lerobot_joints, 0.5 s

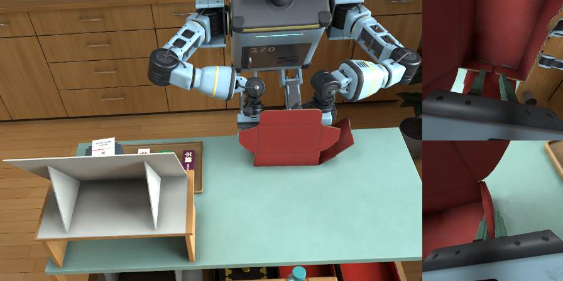R joints 128 33 -108 123 46 -80 103, 529 -119 29, 63 -3 -78, -5 -100 0, 10. L joints 117 26 -79 98 83 -98 -23, 526 96 74, 6 0 -100, -100 6 -6, 31. Torso joints 326. Base. Camera 1599 -211 1184, -70 -3 -72, 1 100 -6
{"right_j1.pos": 127.6, "right_j2.pos": 32.7, "right_j3.pos": -108.5, "right_j4.pos": 123.1, "right_j5.pos": 45.6, "right_j6.pos": -80.0, "right_j7.pos": 102.6, "right_grip.pos": 9, "left_j1.pos": 117.2, "left_j2.pos": 26.5, "left_j3.pos": -79.3, "left_j4.pos": 98.1, "left_j5.pos": 83.5, "left_j6.pos": -97.6, "left_j7.pos": -22.9, "left_grip.pos": 28, "t1.pos": 326.0, "forward.pos": 0.0, "left.pos": 0.0, "turn_left.pos": 0.0}

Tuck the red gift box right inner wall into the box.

{"right_j1.pos": 125.8, "right_j2.pos": 31.7, "right_j3.pos": -109.7, "right_j4.pos": 122.1, "right_j5.pos": 43.0, "right_j6.pos": -80.1, "right_j7.pos": 104.0, "right_grip.pos": 4, "left_j1.pos": 116.7, "left_j2.pos": 26.5, "left_j3.pos": -79.7, "left_j4.pos": 97.8, "left_j5.pos": 83.3, "left_j6.pos": -97.4, "left_j7.pos": -23.3, "left_grip.pos": 30, "t1.pos": 325.2, "forward.pos": 0.2, "left.pos": 0.0, "turn_left.pos": 0.0}
